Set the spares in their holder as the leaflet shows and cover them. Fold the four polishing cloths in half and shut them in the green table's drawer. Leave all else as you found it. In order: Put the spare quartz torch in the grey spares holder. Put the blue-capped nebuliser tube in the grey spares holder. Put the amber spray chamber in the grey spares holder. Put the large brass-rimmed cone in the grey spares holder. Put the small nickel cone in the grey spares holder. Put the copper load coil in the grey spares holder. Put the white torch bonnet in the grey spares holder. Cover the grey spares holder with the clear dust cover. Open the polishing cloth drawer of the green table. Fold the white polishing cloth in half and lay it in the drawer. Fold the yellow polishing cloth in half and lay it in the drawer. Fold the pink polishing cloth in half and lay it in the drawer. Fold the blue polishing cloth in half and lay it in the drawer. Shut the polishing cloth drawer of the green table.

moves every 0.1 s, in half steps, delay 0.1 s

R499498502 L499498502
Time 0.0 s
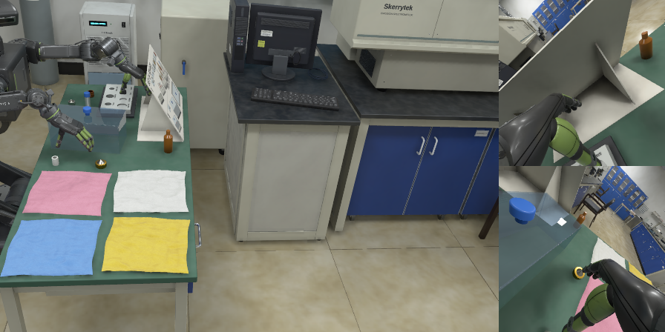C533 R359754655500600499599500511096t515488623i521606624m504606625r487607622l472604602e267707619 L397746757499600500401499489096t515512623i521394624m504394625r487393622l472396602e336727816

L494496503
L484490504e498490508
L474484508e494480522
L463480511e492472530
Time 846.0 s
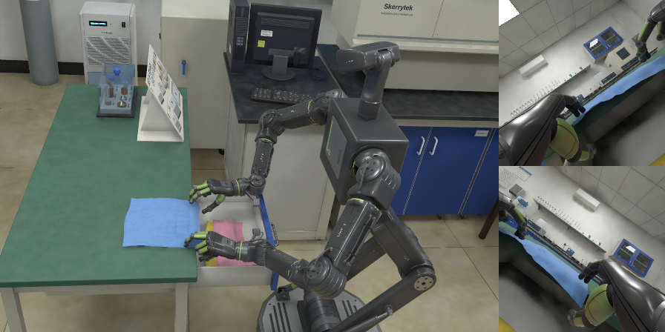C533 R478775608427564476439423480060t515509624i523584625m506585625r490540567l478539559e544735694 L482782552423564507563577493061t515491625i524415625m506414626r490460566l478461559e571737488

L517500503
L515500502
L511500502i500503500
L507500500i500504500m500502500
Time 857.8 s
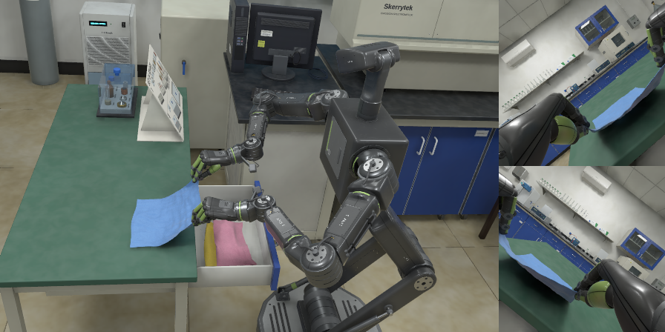C533 R476747609442580483424439477000t514543625i521550626m507548626r490543556l478542551e536717698 L482751553440580504580560495000t513457624i521450626m505453625r490457556l478458551e565718481

R502462501503500488500 L502464501498498487500
R501462503504500489500 L502462501498498487500
R502462504504502489500 L503462502500498488500
R503464502503502488500e486466496 L503464502500498488500e485466503
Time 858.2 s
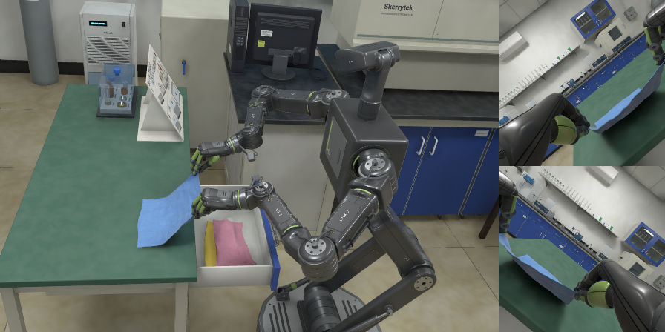C533 R476740609449585485418447476000t514543625i521550626m507548626r490543556l478542551e534711698 L482743553448585503585552495000t513457624i521450626m505453625r490457556l478458551e562712481

R503462502503502488500 L502464504500498488500
R502464504504502489500 L502464504498498487500
R502464504504502489500 L505464503498498487500
R503464502504500489500 L505464503500500488500
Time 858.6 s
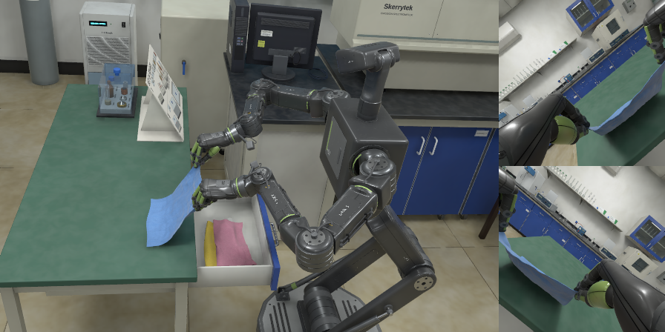C533 R477733610457590488414456476000t514543625i521551626m507548626r490543556l478542551e531705698 L483736554456590502590544496000t513457624i521450626m505453625r490457556l478458551e558705481

R503462502502500489500 L505464503500500488500
R505462503502502489500 L503462502500498488500
R505462503503502490500 L505462503499498490500
R507462504503502490500 L507462504499498490500
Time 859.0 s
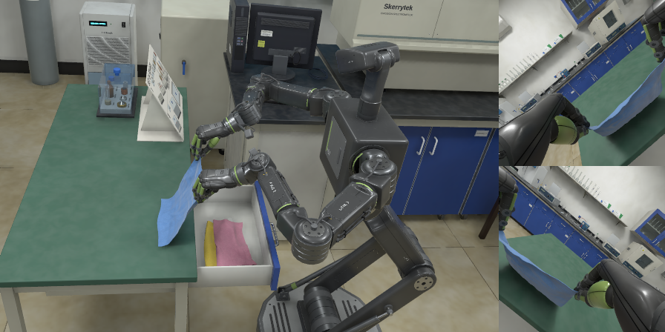C533 R477725611465593490410464476000t514544625i521551626m507548626r490543556l478542551e530699697 L484729554464593502593536497000t513457624i521450626m505453625r490457556l478458551e556700482

R507462504503502490500 L510462503499498490500
R510464503503500490500e496468495 L510462503501500491500e490468508
R510464503503500490500 L511464504499500490500
R511466504502502489500 L511466504500498488500
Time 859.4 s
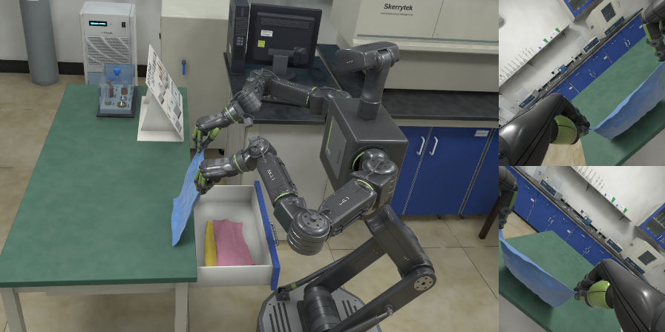C533 R479718612472596493407471476000t514544625i521551626m507548626r490543556l478542551e528693696 L486721555471596501596529497000t513457624i521450626m505453625r490457556l478458551e553694484

R513470505502502489500 L511470504500498488500
R513472505503500490500 L514470504499498490500
R514474504503500490500 L516474505499498490500
R519476504503502490500 L518476506502498489500
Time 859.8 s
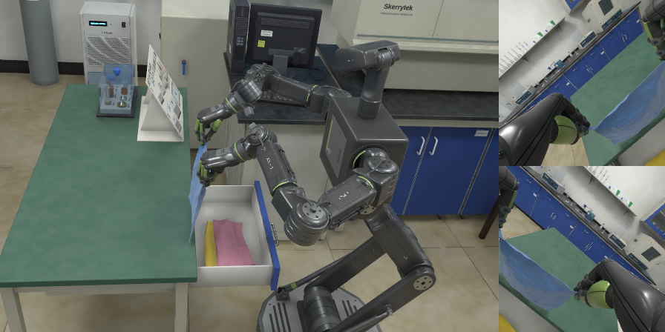C533 R482712613480598495405479476000t514544625i521551626m507548626r490543556l478542551e528688695 L488714556480598500598520499000t513457624i521450626m505453625r490457556l478458551e551689486

R523478504502502489500 L523480504500500488500
R526480506502502489500 L527480504499500490500
R526482506503502490500 L528484507501498491500
R527486504503500490500 L526486506501498491500
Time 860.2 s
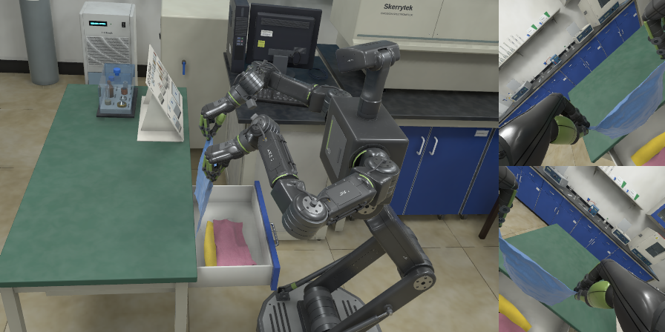C533 R486708614487599497404487477000t514544625i521551626m507548626r490543556l478542551e528685694 L493710557487599500599513499000t513457624i521450626m505453625r490457556l478458551e550685487

R521490503 L521490503500498493500
R515492502500500496500 L515494502499500495500
L508496502
hold
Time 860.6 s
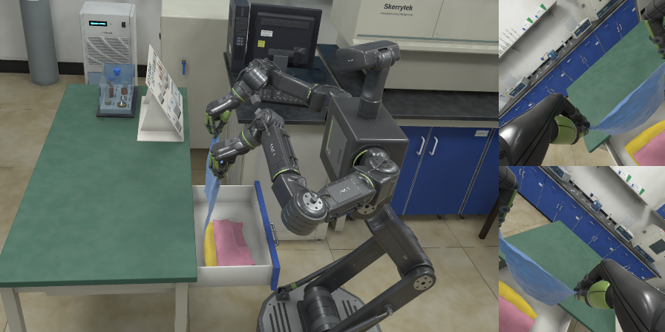C533 R491706615492600498403492477000t514544625i521551626m507548626r490543556l478542551e528683694 L497708558493600500600507500000t513457624i521450626m505453625r490457556l478458551e549683488

hold
hold
hold
L503498499
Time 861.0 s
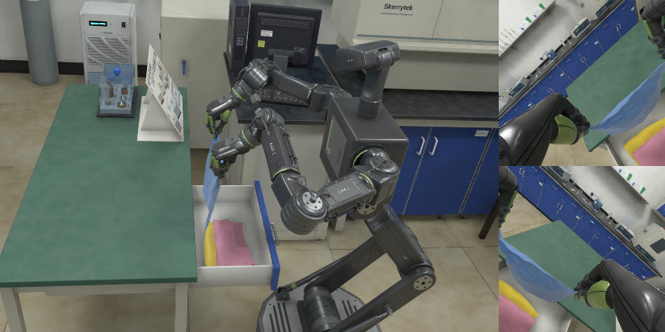C533 R491705615493600498403493477000t514544625i521551626m507548626r490543556l478542551e528683694 L498708558493600500600507500000t513457624i521450626m505453625r490457556l478458551e549683488

hold
hold
hold
hold
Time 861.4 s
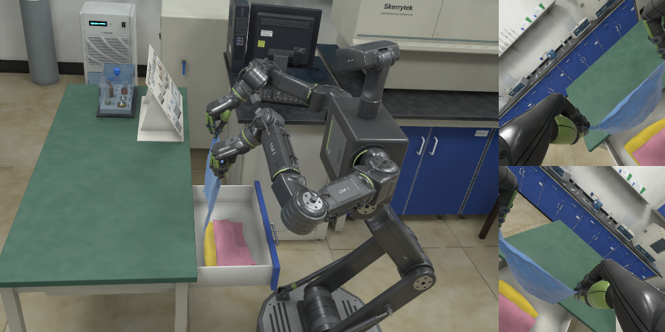C533 R491705615493600498403493477000t514544625i521551626m507548626r490543556l478542551e528683694 L498708558493600500600507500000t513457624i521450626m505453625r490457556l478458551e549683488

hold
hold
hold
hold
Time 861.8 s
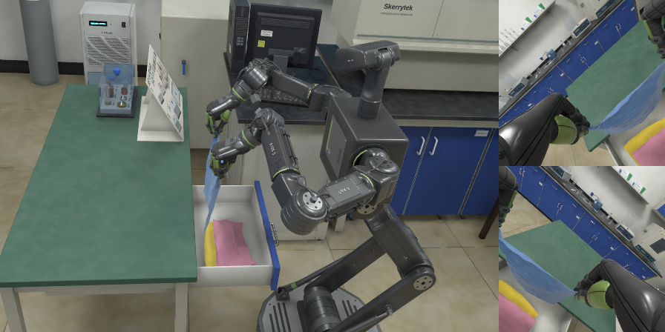C533 R491705615493600498403493477000t514544625i521551626m507548626r490543556l478542551e528683694 L498708558493600500600507500000t513457624i521450626m505453625r490457556l478458551e549683488

hold
hold
hold
hold
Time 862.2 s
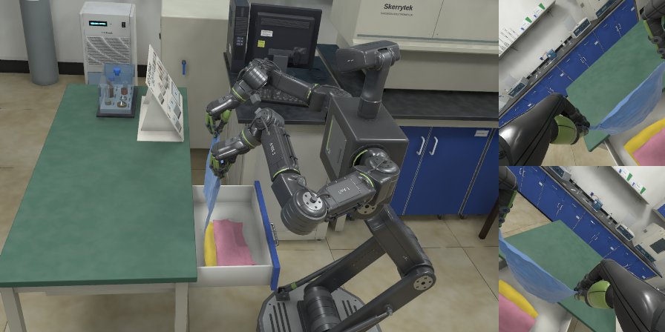C533 R491705615493600498403493477000t514544625i521551626m507548626r490543556l478542551e528683694 L498708558493600500600507500000t513457624i521450626m505453625r490457556l478458551e549683488

hold
hold
hold
hold
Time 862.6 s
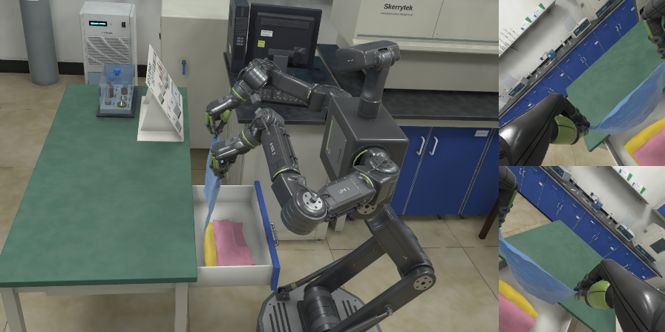C533 R491705615493600498403493477000t514544625i521551626m507548626r490543556l478542551e528683694 L498708558493600500600507500000t513457624i521450626m505453625r490457556l478458551e549683488

hold
hold
R506500501 L507500500
R512502503501500498500 L512502500
R520504502 L518504501501500498500
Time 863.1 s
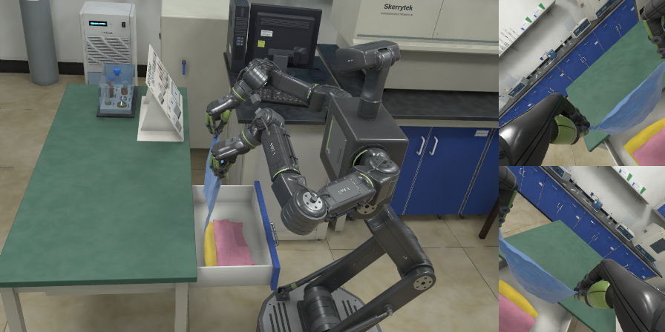C533 R491706615493600498403493477000t514544625i521551626m507548626r490543556l478542551e528683694 L498708558493600500600507500000t513457624i521450626m505453625r490457556l478458551e549683488

R524506502501500498500 L521506503
R526508503502500497500 L527510504499498497500
R529510503 L530512504500498496500
R530512504500500496500 L530512504500500496500e506498494
